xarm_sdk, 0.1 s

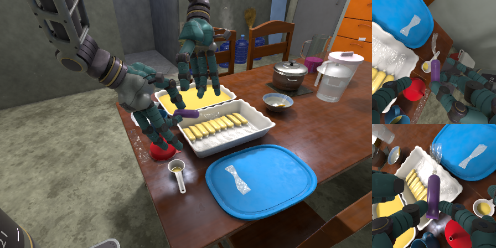R 680 198 229, 71 -3 -70, -55 -65 -52, 19, tips 0 -27 232, 37 126 232, 0 21 234, -37 124 232. L 756 220 294, -35 -52 -78, -68 -42 59, 100, tips 0 66 232, 37 -161 210, 0 -62 234, -37 -161 210. Camera 462 -353 619, 33 73 -60, 90 -43 -3
right.set_servo_cartesian([680.0, 198.0, 228.9, -143.4, -28.6, -59.6])
right.set_gripper_position(82)
right.move_thumb(0.0, -27.1, 231.6)
right.move_index(36.8, 125.5, 231.7)
right.move_middle(0.0, 20.7, 234.4)
right.move_ring(-36.8, 124.1, 231.9)
left.set_servo_cartesian([756.0, 220.0, 294.2, 142.6, -12.1, -49.1])
left.set_gripper_position(420)
left.move_thumb(0.0, 65.6, 232.1)
left.move_index(36.8, -160.6, 209.9)
left.move_middle(0.0, -62.4, 234.4)
left.move_ring(-36.8, -160.6, 209.9)

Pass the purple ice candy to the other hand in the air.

right.set_servo_cartesian([685.1, 204.1, 234.0, -141.3, -28.6, -61.4])
right.set_gripper_position(20)
right.move_thumb(0.0, -10.0, 225.5)
right.move_index(36.9, 125.0, 231.9)
right.move_middle(0.0, -5.5, 223.0)
right.move_ring(-36.9, 123.9, 231.9)
left.set_servo_cartesian([753.1, 215.8, 287.7, 142.9, -12.3, -48.6])
left.set_gripper_position(419)
left.move_thumb(0.0, 65.1, 232.0)
left.move_index(36.9, -165.3, 205.4)
left.move_middle(0.0, -63.0, 234.6)
left.move_ring(-36.9, -165.3, 205.4)
